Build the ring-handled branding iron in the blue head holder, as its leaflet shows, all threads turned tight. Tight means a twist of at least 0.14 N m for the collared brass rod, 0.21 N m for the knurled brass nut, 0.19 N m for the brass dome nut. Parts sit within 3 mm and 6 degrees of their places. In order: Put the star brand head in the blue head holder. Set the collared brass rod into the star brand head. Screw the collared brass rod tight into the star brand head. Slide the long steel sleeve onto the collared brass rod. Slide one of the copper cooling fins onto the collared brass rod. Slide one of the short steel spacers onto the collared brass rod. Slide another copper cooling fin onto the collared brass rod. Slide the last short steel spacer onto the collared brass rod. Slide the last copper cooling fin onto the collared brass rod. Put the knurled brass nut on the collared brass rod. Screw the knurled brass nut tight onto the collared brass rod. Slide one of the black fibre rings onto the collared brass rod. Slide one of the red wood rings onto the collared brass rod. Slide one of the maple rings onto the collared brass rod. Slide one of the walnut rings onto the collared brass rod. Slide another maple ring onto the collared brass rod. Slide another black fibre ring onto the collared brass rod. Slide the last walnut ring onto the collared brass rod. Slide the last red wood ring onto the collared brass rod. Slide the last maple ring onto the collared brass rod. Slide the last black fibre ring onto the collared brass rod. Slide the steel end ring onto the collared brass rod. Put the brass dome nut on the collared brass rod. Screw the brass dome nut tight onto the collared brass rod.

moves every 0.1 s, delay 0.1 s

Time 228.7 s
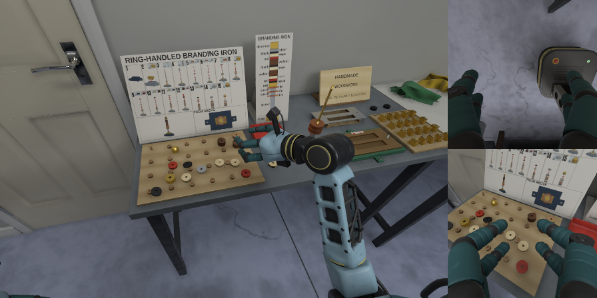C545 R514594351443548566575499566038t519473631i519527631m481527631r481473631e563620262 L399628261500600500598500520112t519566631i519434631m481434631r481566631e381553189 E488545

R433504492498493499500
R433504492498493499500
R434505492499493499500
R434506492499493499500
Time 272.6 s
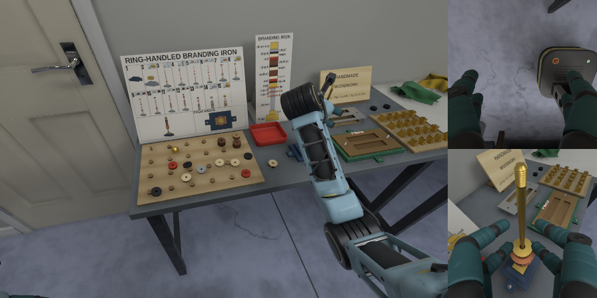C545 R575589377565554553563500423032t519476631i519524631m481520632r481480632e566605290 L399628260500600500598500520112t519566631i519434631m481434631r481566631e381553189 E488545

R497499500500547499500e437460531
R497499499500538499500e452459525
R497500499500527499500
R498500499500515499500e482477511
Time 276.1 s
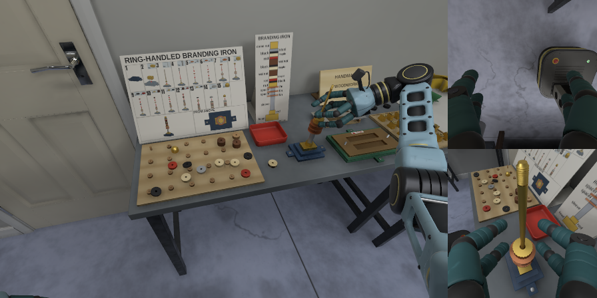C545 R573589377416553515517500598039t519473631i519528631m481528631r481473631e591579300 L399628260500600500598500520112t519566631i519434631m481434631r481566631e381553188 E488545

Rm500492500r500508500
hold
Rm500493500r500507500
Rm500491499r500509499
Rm500489498r500510498
Rm500487496r500513497
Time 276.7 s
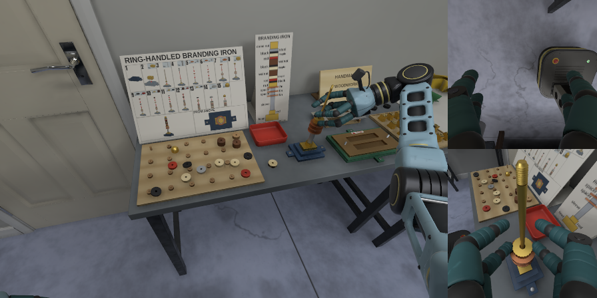C545 R573589377416553515518500598032t519476631i519524631m481520632r481479632e591579300 L399628260500600500598500520112t519566631i519434631m481434631r481566631e381553189 E488545

Rr500513496
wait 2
R500499499500510500500e508515486
R500498498499521500500
R500497497500534500500
R500497496500544500500
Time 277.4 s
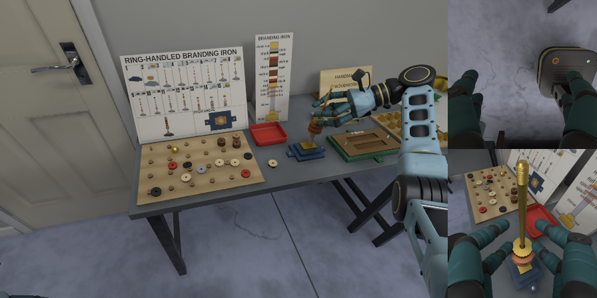C545 R573589377419554523527500596032t519476631i519524631m481520632r481480632e593583296 L399628260500600500598500520112t519566631i519434631m481434631r481566631e381553189 E488545

R499497496500551500500
R499497496501555501500
R498497496502556501500
R498498497502555501500e477532475
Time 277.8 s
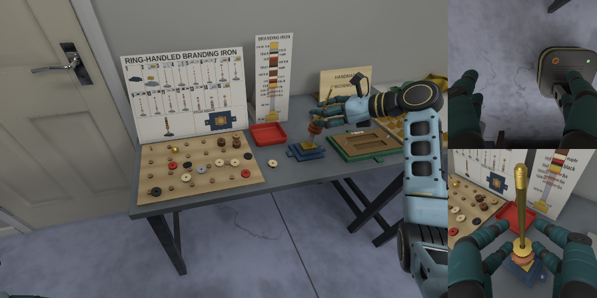C545 R573589377439555557568500573032t519476631i519524631m481520632r481480632e594600280 L399628260500600500598500520112t519566631i519434631m481434631r481566631e381553189 E488545

R498498497502555501500
R498497498502556501500
R498497499501557500500
R498497499501557500500
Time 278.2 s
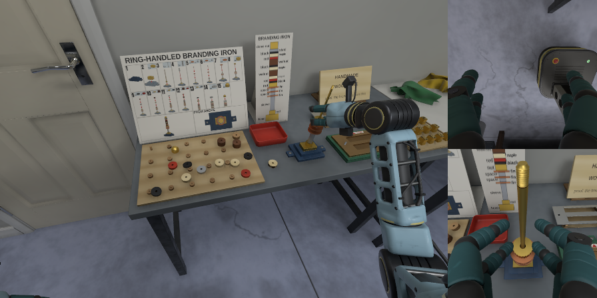C545 R574589377493554584600500509032t519476631i519524631m481521632r481480632e586609274 L399628261500600500598500520112t519566631i519434631m481434631r481566631e381553189 E488545

R498497499501557500500
R497497499501557499500
R497497500501557499500
R498496500501557499500e437472542
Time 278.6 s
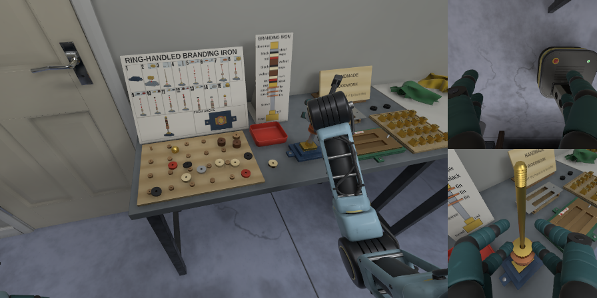C545 R575589377539554574588500453032t519476631i519524631m481520632r481480632e570609284 L399628260500600500598500520112t519566631i519434631m481434631r481566631e381553189 E488545

R499497500500555499500e429465538
R498498500500551499500e430456534
R496499499499542499500e446455528
R495500499499530499500e465460522
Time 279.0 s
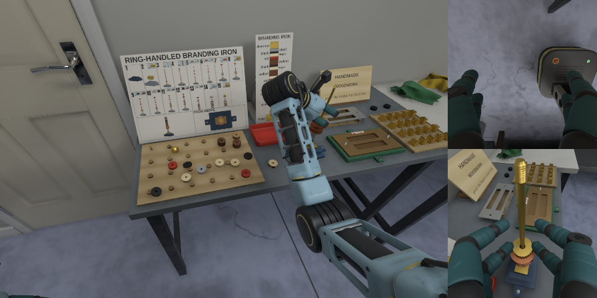C545 R576589377577554535541501409032t519476631i519524631m481520632r481480632e549598297 L399628260500600500598500520112t519566631i519434631m481434631r481566631e381553188 E488545

R496500499499518499500e482473514
Re492486507
hold
hold
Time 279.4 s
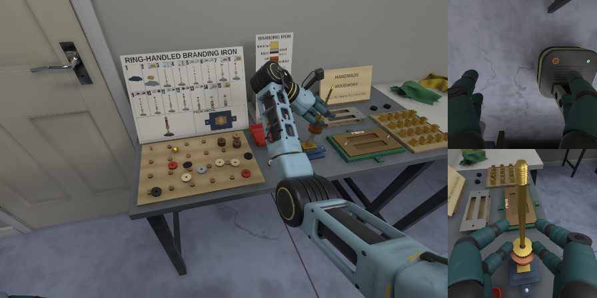C545 R575589376585553506507500400032t519476631i519524631m481520632r481480632e540588303 L399628260500600500598500520112t519566631i519434631m481434631r481566631e381553188 E488545

hold
R501500499500499500500m500498499r500502499
Rm500499500r500501500e496500498
R501499499500498500500t500499500i500501500m500501500r500499500
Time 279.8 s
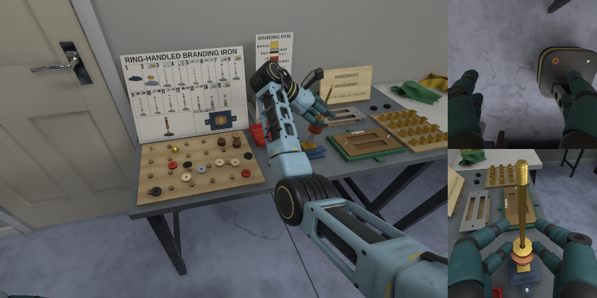C545 R575589376585553505507500400032t519476631i519524631m481521632r481479632e540588303 L399628260500600500598500520112t519566631i519434631m481434631r481566631e381553188 E488545

R500498499500496500500t500496500i500504500m500503500r500498500e492503495
R500497499500486501500t500495500i500505500m500505500r500496500
R500496498500473501500t500498500i500503500
R501496497500456501500m500506499r500494499e507547462
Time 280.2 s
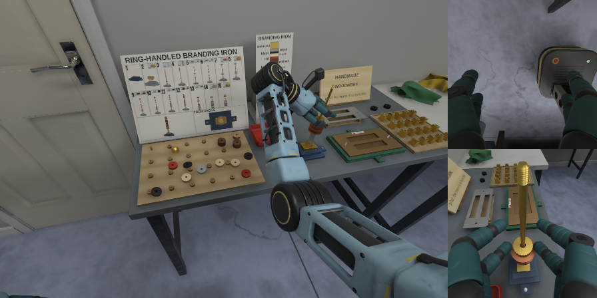C545 R575589376584553511513500401038t519473631i519527631m481524632r481477632e538590301 L399628260500600500598500520112t519566631i519434631m481434631r481566631e381553188 E488545

R502497496500443500500m500503499r500496499e519553455
R503497496501435499500r500498499e529549453
R503498496501431499500m500500499e537539459
R504497497502429499500e545527470
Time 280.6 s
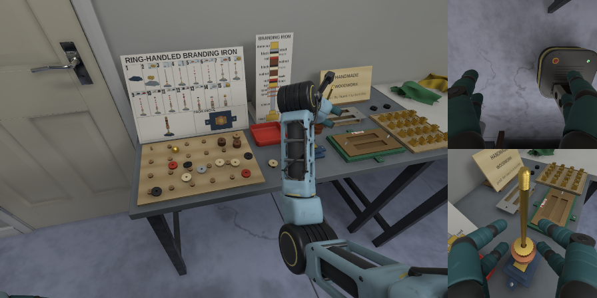C545 R574588377557555561573500432039t519472631i519528631m481528632r481472631e542606288 L399628260500600500598500520112t519566631i519434631m481434631r481566631e381553189 E488545

R504497498502428500500e552514484
R504496498502428500500
R504496498502428501500
R504497499502428501500
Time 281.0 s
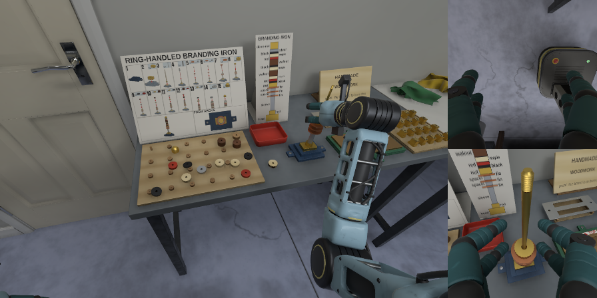C545 R574589378502555583600499498039t519473631i519528631m481528631r481472631e558613280 L399628261500600500598500520112t519566631i519434631m481434631r481566631e381553189 E488545

R505496499501428502500
R504497500501429502500e564445536
R504498499501432503500e564431535
R506500498500445503500e551429530
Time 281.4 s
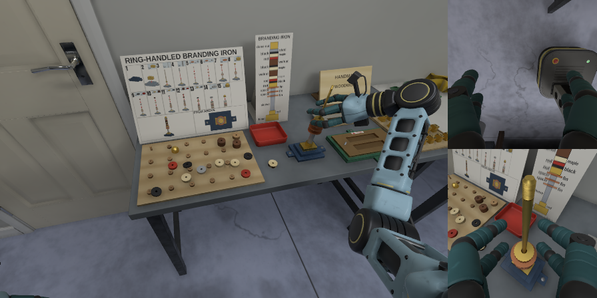C545 R571589378434555551560499580039t519473631i519528631m481528631r481472631e578602290 L399628260500600500598500520112t519566631i519434631m481434631r481566631e381553189 E488545

R508502497499460503500e531436526
R507501497499478502500e516457517
R505500498500490501500e506478508
hold
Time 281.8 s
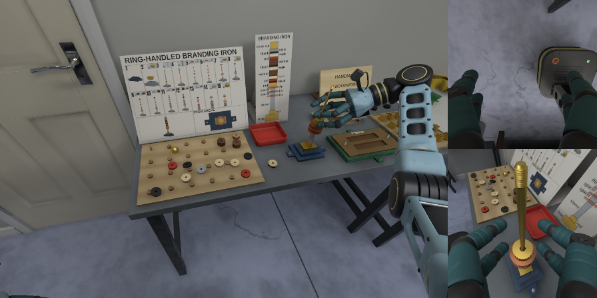C545 R572589376417553516519500598039t519473631i519528631m481528631r481472631e591581299 L399628260500600500598500520112t519566631i519434631m481434631r481566631e381553188 E488545

hold
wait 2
Rt500503500i500496500m500492500r500509500
hold
Rt500503500m500492500r500508500
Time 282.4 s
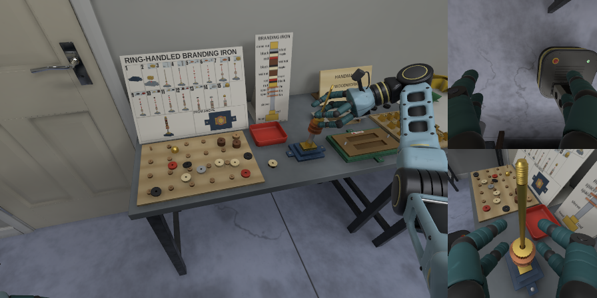C545 R573589377417553515518500598038t519473631i519527631m481527631r481474631e591579299 L399628260500600500598500520112t519566631i519434631m481434631r481566631e381553188 E488545

Rm500495500
Rm500493500r500506499
Rm500491499r500508498
Rm500490499r500510498
Rm500488498r500512497
Rm500487496r500513496
Rm500488496r500513496
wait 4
R499500498
hold
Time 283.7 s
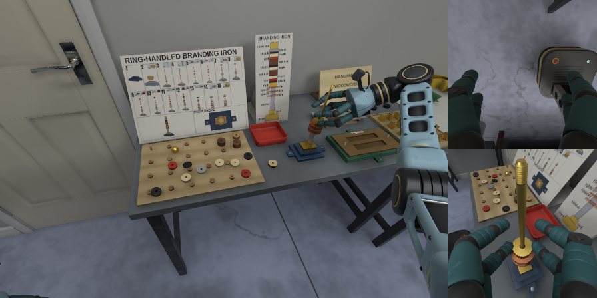C545 R573589377417553515518500598032t519476631i519524631m481520632r481480632e591579299 L399628260500600500598500520112t519566631i519434631m481434631r481566631e381553189 E488545

hold
R499500499
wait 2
R500499499500510500500e508515487
R500498499500521500500
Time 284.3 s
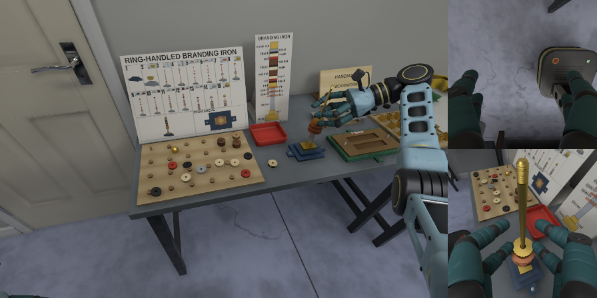C545 R573589376417553515518500598032t519476631i519524631m481521632r481480632e591579299 L399628260500600500598500520112t519566631i519434631m481434631r481566631e381553189 E488545

R499497497500534500500
R499497497500544500500
R499497496500551501500
R498498496501555501500
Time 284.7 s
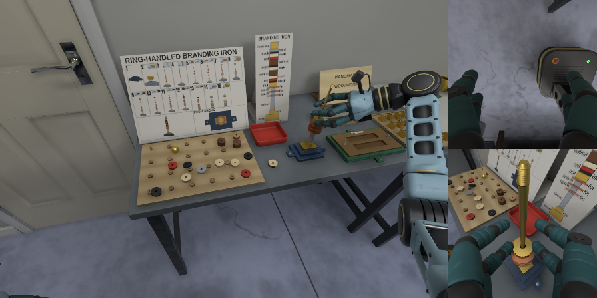C545 R573589377427555541549500587032t519476631i519524631m481521632r481480632e595592288 L399628260500600500598500520112t519566631i519434631m481434631r481566631e381553189 E488545

R498498496501556501500
R497498497502556501500e478531475
R497498498502555501500
R497497498502556501500
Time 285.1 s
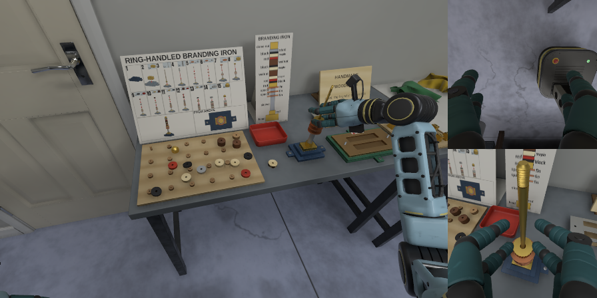C545 R573589378467555577592499540032t519476631i519524631m481521632r481481632e593604274 L399628261500600500598500520112t519566631i519434631m481434631r481566631e381553189 E488545

R498497499502557501500
R498497499502557500500
R498497499501557500500
R498497500501557500500
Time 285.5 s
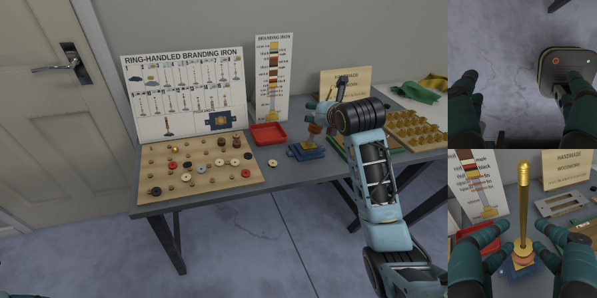C545 R574589378513554583599500484032t519476631i519524631m481521632r481481632e580609278 L399628261500600500598500520112t519566631i519434631m481434631r481566631e381553189 E488545

R498496500501557499500
R498496500501557499500e436473542
R499497500501556499500e428466538
R497498500501552499500e429458534
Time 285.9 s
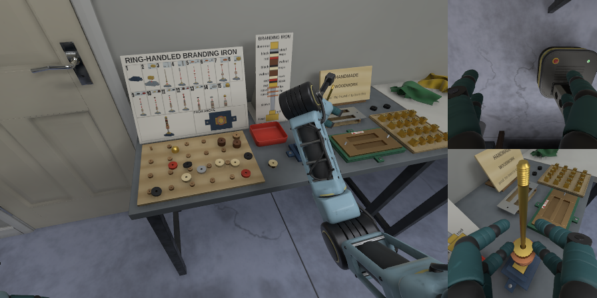C545 R575589377566554552562500421032t519476631i519524631m481521632r481481632e562604292 L399628260500600500598500520112t519566631i519434631m481434631r481566631e381553189 E488545

R496499499500542498500e445456528
R496500499500531498500e464461521
R498500499500518499500e481474513
R499500499
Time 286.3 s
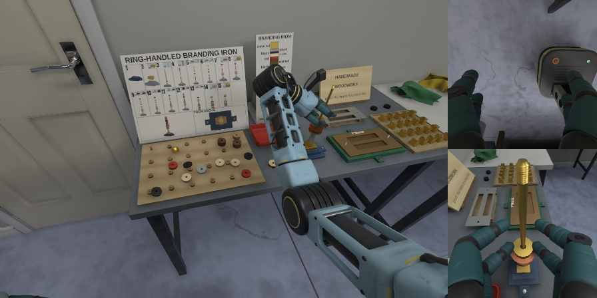C545 R575589376584553511513500401032t519476631i519524631m481521632r481481632e543591302 L399628260500600500598500520112t519566631i519434631m481434631r481566631e381553188 E488545

hold
hold
hold
hold
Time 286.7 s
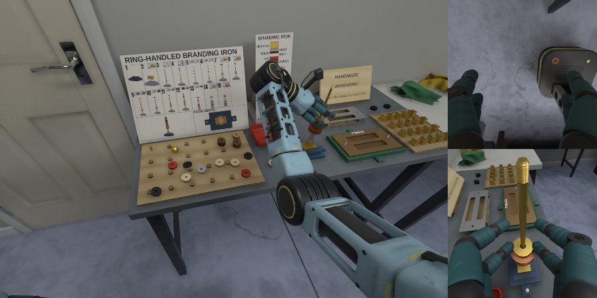C545 R575589376585553505506500400032t519476631i519524631m481521632r481481632e541588303 L399628260500600500598500520112t519566631i519434631m481434631r481566631e381553188 E488545

R500500499500499500500m500498499r500501500
Rm500499500r500499500e496500498
R500499499500498500500t500498500i500502500m500502500r500498500
R501498499500496500500t500495500i500505500m500504500r500496500e493503496
R501497499500486501500t500496500i500504500m500505500
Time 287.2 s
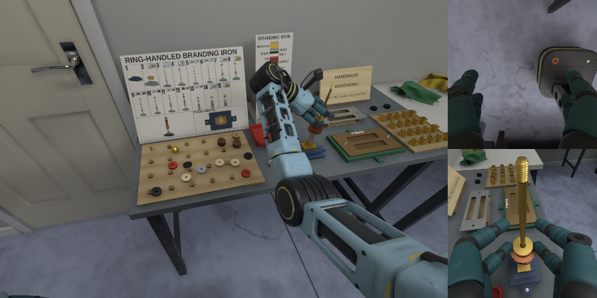C545 R574589376585553506508500400032t519476631i519524631m481523633r481479632e540588303 L399628260500600500598500520112t519566631i519434631m481434631r481566631e381553188 E488545

R500496498500473501500t500498500r500496500
R501496497500457501500m500504499r500495499
R502497496500443500500m500502499
R503497496500435499500r500498499e524549452
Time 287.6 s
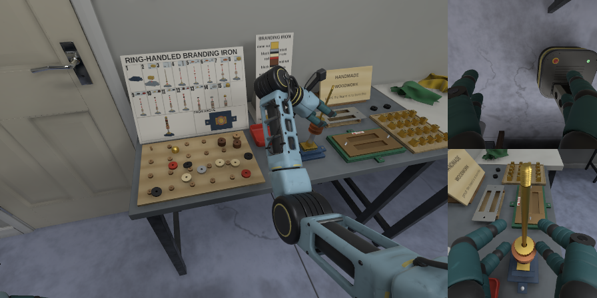C545 R574589377579554529534500406040t519472631i519528631m481527632r481474632e539597296 L399628260500600500598500520112t519566631i519434631m481434631r481566631e381553188 E488545

R504497496501431499500m500500499e536539459
R504497497502430499500i500499500e552528470
R504497497502429500500e559515482
R504497498502428500500e562502496
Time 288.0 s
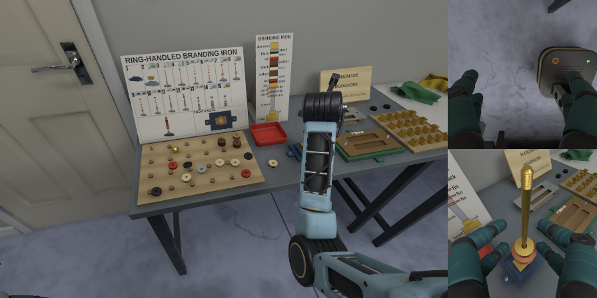C545 R574589378536555575590500457040t519472631i519528631m481528631r481472631e549612282 L399628260500600500598500520112t519566631i519434631m481434631r481566631e381553189 E488545

R504496498502428501500m500499500e559488511
R505496499502427502500e557474525
R505496499501427502500e554460536
R504496499501428502500e558445538
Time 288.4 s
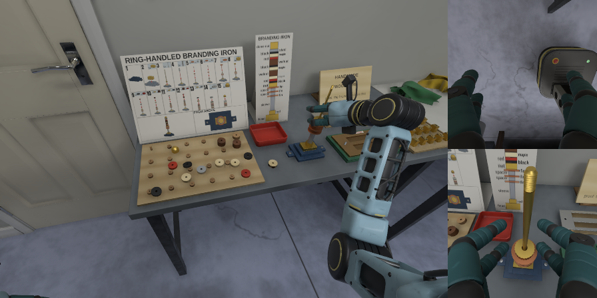C545 R573589378477555580596499528039t519472631i519527631m481528631r481472631e569610283 L399628261500600500598500520112t519566631i519434631m481434631r481566631e381553189 E488545

R503498499501433503500e559431537
R505500498500445503500e547430531
R507502497500460503500e527438527
R507501497500477502500e511459518
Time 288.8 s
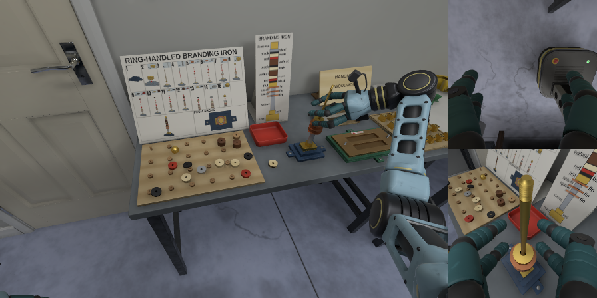C545 R571589377422554531537499593039t519472631i519527631m481527631r481472631e587590295 L399628260500600500598500520112t519566631i519434631m481434631r481566631e381553188 E488545

hold
hold
hold
hold
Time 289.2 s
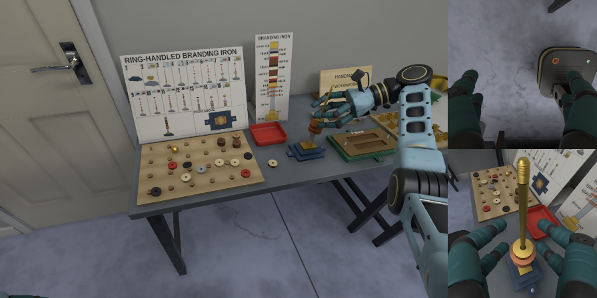C545 R572589376416553515518500598039t519472631i519527631m481527631r481472631e590579300 L399628260500600500598500520112t519566631i519434631m481434631r481566631e381553188 E488545

R501500499
hold
R501499499
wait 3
Rt500504500i500497500m500491500r500508500
hold
Rr500508500
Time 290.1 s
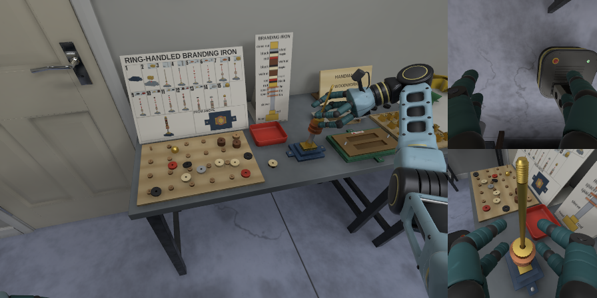C545 R573589376417553515518500598039t519472631i519527631m481527631r481473631e590579300 L399628260500600500598500520112t519566631i519434631m481434631r481566631e381553188 E488545

Rm500495500
Rm500493499r500506500
Rm500490498r500509499
Rm500488497r500510499
Rm500487496r500512497
Rm500487496r500513496
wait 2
R500499499500510500500e512513485
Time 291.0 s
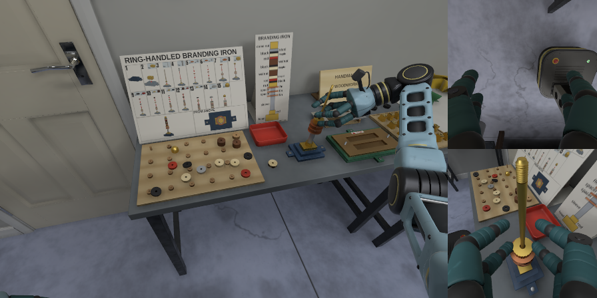C545 R573589376417553515518500598032t519476631i519524631m481520632r481480632e590579300 L399628260500600500598500520112t519566631i519434631m481434631r481566631e381553189 E488545

R500498498499521500500
R500497497500534500500
R500497496500544500500
R499497496500551500500
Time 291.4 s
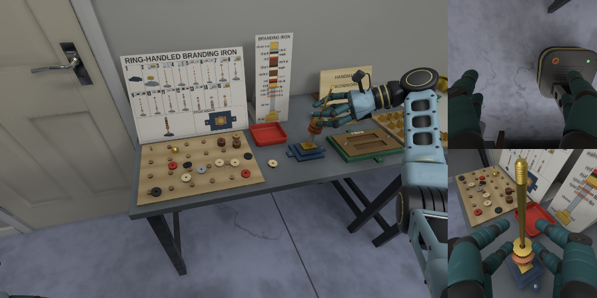C545 R573589377422554531537500593032t519476631i519524631m481520632r481480632e594587292 L399628260500600500598500520112t519566631i519434631m481434631r481566631e381553189 E488545

R498497496501554501500
R498498496501555501500e490536461
R498498497502555501500e477532476
R497498497502556501500
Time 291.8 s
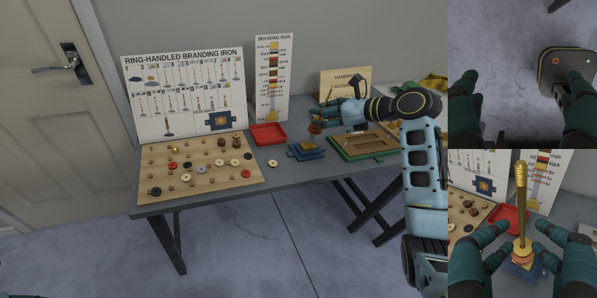C545 R573589377449555566579500561032t519476631i519524631m481520632r481480632e594602276 L399628260500600500598500520112t519566631i519434631m481434631r481566631e381553189 E488545

R497497498502556500500
R498497499501557500500
R498497499501557500500
R498497499501557500500
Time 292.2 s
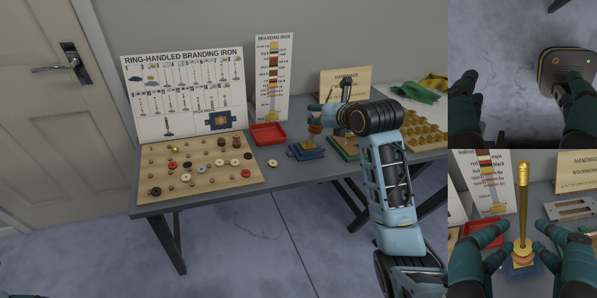C545 R574589377506554584600500493032t519476631i519524631m481521632r481480632e584609275 L399628261500600500598500520112t519566631i519434631m481434631r481566631e381553189 E488545

R497497499501557499500
R497497500501557499500
R498496500501557499500e436473543
R498497500500555499500e428465539
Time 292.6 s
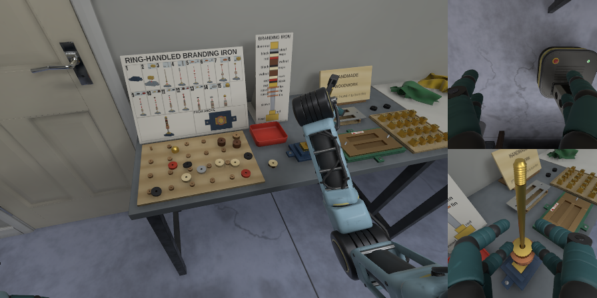C545 R575589377556554563574501433032t519476631i519524631m481520632r481480632e567607288 L399628260500600500598500520112t519566631i519434631m481434631r481566631e381553189 E488545

R497498500500552499500e429457535
R496499500499542499500e445455529
R496500499499531499500e464460522
R497500499499517499500e480474513
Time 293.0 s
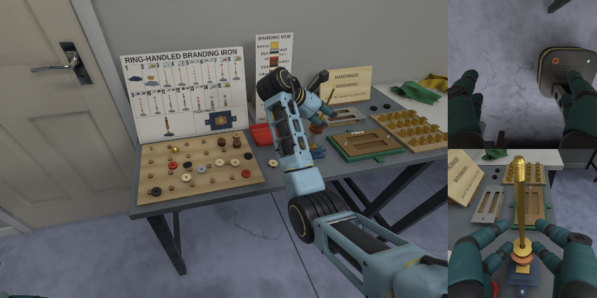C545 R576589376582554519522501402032t519476631i519524631m481520632r481480632e546594300 L399628260500600500598500520112t519566631i519434631m481434631r481566631e381553188 E488545

hold
hold
hold
hold
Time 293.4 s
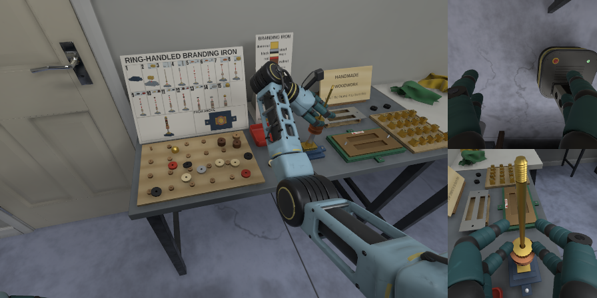C545 R575590376585553506507500400032t519476631i519524631m481520632r481480632e540588303 L399628260500600500598500520112t519566631i519434631m481434631r481566631e381553188 E488545

Rm500498499r500502499
Rm500499500r500501500
R500499499500499500500t500499500i500501500m500501500r500499500e494500498
R500498499500496500500t500496500i500504500m500503500r500497500e492503496
R500497498500486500500t500495500i500506500m500505500r500495500
R500496498500473500500t500497500i500503500
